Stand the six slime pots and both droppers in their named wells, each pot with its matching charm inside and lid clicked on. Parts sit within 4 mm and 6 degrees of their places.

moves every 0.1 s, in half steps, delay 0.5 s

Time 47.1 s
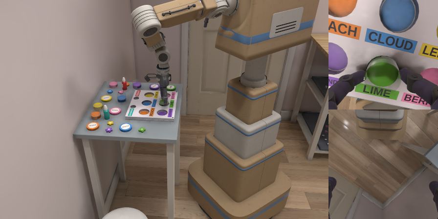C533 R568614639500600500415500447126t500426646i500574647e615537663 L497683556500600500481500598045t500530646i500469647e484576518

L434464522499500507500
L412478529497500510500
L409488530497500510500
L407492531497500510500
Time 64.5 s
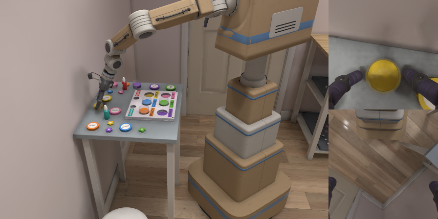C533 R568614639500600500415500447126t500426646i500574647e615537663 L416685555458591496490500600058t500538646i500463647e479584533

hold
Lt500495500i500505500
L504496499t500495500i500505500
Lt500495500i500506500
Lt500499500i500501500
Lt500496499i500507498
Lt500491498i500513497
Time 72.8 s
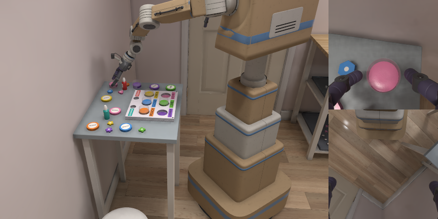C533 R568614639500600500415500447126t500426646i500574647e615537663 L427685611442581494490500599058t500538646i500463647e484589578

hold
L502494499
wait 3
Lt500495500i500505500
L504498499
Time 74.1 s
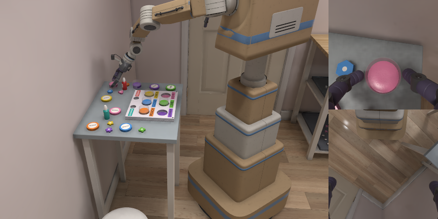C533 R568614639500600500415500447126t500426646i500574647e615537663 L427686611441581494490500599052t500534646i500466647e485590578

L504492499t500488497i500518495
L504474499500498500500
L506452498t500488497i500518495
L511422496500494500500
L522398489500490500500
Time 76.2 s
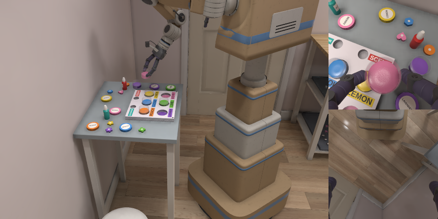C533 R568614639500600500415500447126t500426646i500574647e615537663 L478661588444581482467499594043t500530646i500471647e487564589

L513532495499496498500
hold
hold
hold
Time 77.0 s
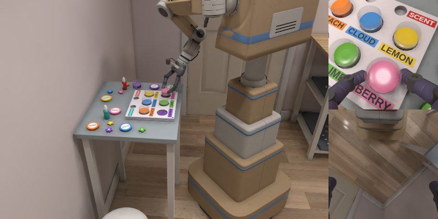C533 R568614639500600500415500447126t500426646i500574647e614537663 L500679577447581474456500590043t500530646i500471647e505584607

L502506499e497512493
L504508499
L504508499
L502508499
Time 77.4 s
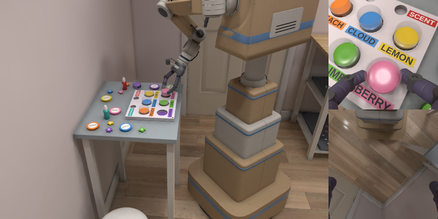C533 R568614639500600500415500447126t500426646i500574647e614537663 L500679577447581474456500590043t500530646i500471647e505584607

L502506499
L503506501
L504506500
L504502499
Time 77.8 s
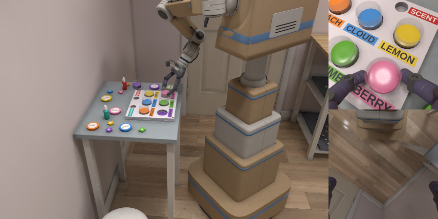C533 R568614639500600500415500447126t500426646i500574647e614537663 L500682576447581474456500590043t500530646i500471647e505587606

hold
hold
hold
hold
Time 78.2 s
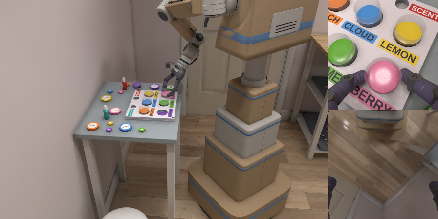C533 R568614639500600500415500447126t500426646i500574647e614537663 L500684577447581474456500590043t500530646i500471647e505589605

L502498499
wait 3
Lt500494499i500509498
L502496499t500499500i500501500
Lt500502500i500498500
Lt500504500i500496500
L504496499t500507500i500494500
L504492499
L502470499
L493450505501502497500t500501500
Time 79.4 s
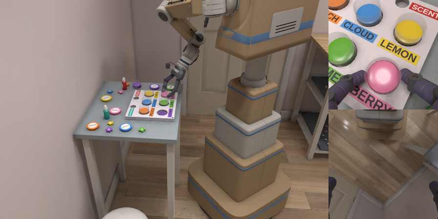C533 R568614639500600500415500447126t500426646i500574647e614537663 L500684577447581474456500590046t500531646i500469647e505589605

L465450527506508487500
L436462549507512475500
L416476566509516468500e381420358
L412486570511516468500e399458340
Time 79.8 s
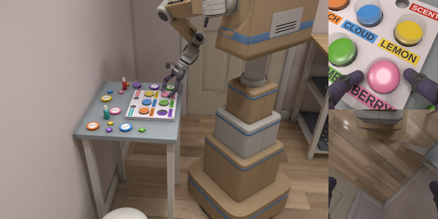C533 R568614639500600500415500447126t500426646i500574647e614537663 L500683576447581474456500590057t500537646i500464647e505589605

L407492569512516470500e430492351
L409496569512516470500e461514386
L409498569512518470500e480520428
L414506565512518470500e494520474
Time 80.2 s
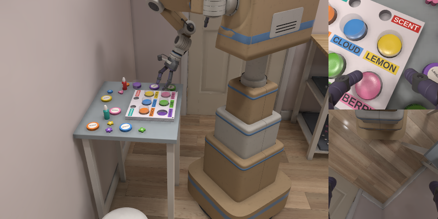C533 R568614639500600500415500447126t500426646i500574647e614537663 L491675584456587480461502592058t500537646i500463647e493575597

L434514550509514475500e503520507
L456518535508510482500e507518519
L481514516505506491500e505516513
L496504506
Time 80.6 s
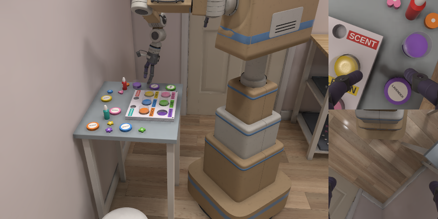C533 R568614639500600500415500447126t500426646i500574647e615537663 L472674598475596490472502596058t500537646i500463647e478570569

hold
hold
L504516499
L506534500
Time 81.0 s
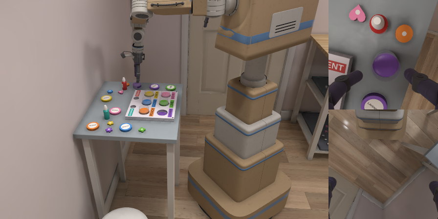C533 R568614639500600500415500447126t500426646i500574647e615537663 L460678608491600498481501598058t500537646i500463647e478574568

L506534500
L504520499
L504508499
hold
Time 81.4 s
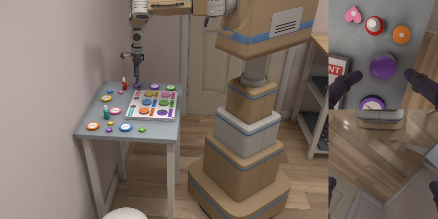C533 R568614639500600500415500447126t500426646i500574647e615537663 L459679608491600499482500598058t500537646i500463647e478575568

hold
hold
L501498497t500495500i500505500
hold
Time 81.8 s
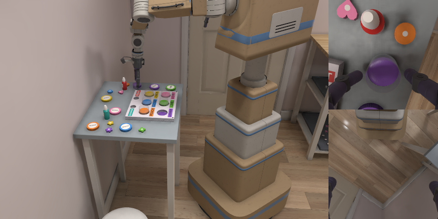C533 R568614639500600500415500447126t500426646i500574647e615537663 L460685608491600498482500598058t500537646i500463647e479579570

L504498499t500495500i500505500
Lt500495500i500505500
Lt500495500i500506500
Lt500495500i500506500
Lt500496499i500506498
Lt500492498i500512497
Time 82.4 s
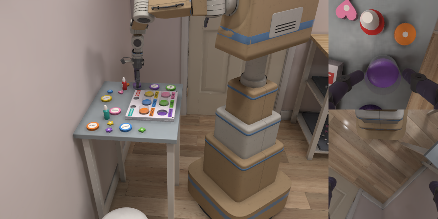C533 R568614639500600500415500447126t500426646i500574647e615537663 L460686608491600498482500598051t500534646i500466647e479580570

L504494499t500488497i500518495
L503478497t500489497
L505456491t500488497i500518495
L517436472
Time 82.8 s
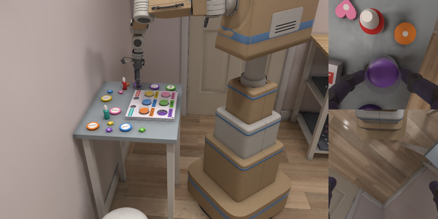C533 R568614639500600500415500447126t500426646i500574647e615537663 L460686608491600498482500598044t500530647i500469647e479580570

L530426445
L541436419
L548456405
L552472398
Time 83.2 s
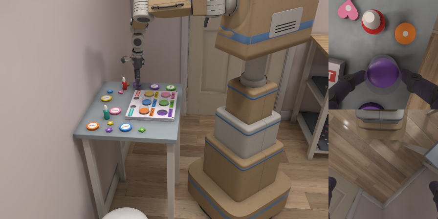C533 R568614639500600500415500447126t500426646i500574647e615537663 L460683608491600498482500598042t500529646i500471647e479579570

L550482398
L552490398
L553494395
L555498394
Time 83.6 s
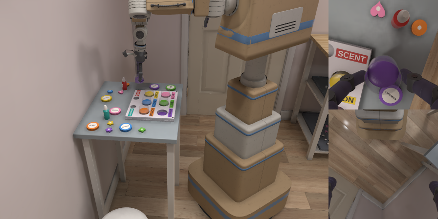C533 R568614639500600500415500447126t500426646i500574647e615537663 L467670593491600499482499598042t500529646i500471647e476570549

L552502399
L552506399
L551510400
L551520402
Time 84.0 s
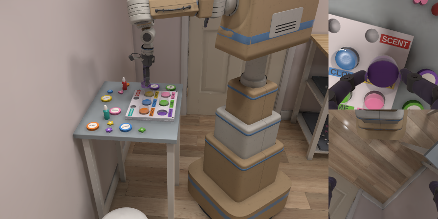C533 R568614639500600500415500447126t500426646i500574647e615537663 L476668575491600499482499598042t500529646i500471647e478571533

L549530407e572502417
L537538431e549500446
L519538462e516496485
L509524484e496494501
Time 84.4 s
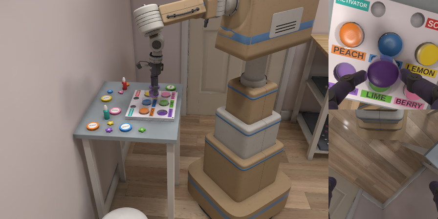C533 R568614639500600500415500447126t500426646i500574647e615537663 L487669554491600499482499598042t500529646i500471647e487573512

hold
hold
L504496499
hold
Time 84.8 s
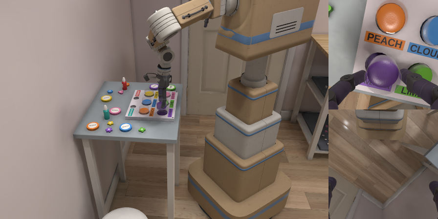C533 R568614639500600500415500447126t500426646i500574647e615538663 L495676538491600498481500598042t500529646i500471647e500573496

L502502499
L502506499e488496509
L502506499e487494512
L502506499e488496509
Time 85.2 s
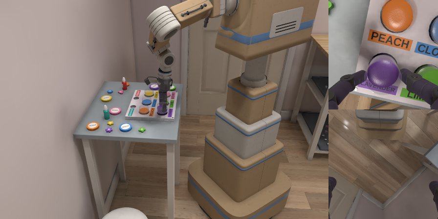C533 R568614639500600500415500447126t500426646i500574647e615537663 L495679536491600498482500598042t500529646i500471647e500572496

L503506501e487498512
L504506499e487496512
L504506499e487496512
L502506499e490498513
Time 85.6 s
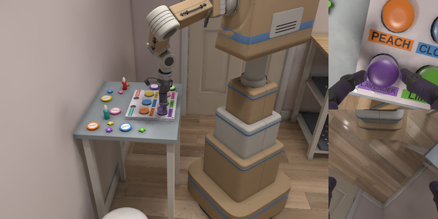C533 R568614639500600500415500447126t500426646i500574647e615538663 L495680536491600498481500598042t500529646i500471647e499572497

L503506501e488500509
L503506501e487500512
Le492500507
hold
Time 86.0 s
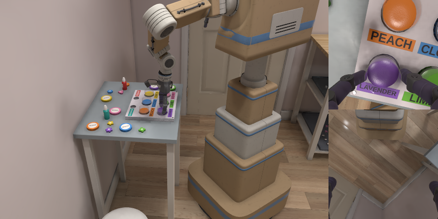C533 R568614639500600500415500447126t500426646i500574647e615538663 L495682536491600498482500598042t500529646i500471647e497571499

hold
L504498499
hold
Lt500490497i500513497
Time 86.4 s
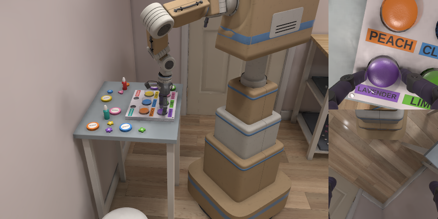C533 R568614639500600500415500447126t500426646i500574647e615538663 L495684536491600498482500598042t500529646i500471646e494571501

L502496499t500497499i500504499
Lt500501500i500499500e495496504
Lt500503500i500497500
Lt500505500i500496500
Lt500508500i500493500
L504492499t500505500i500495500
L504468499
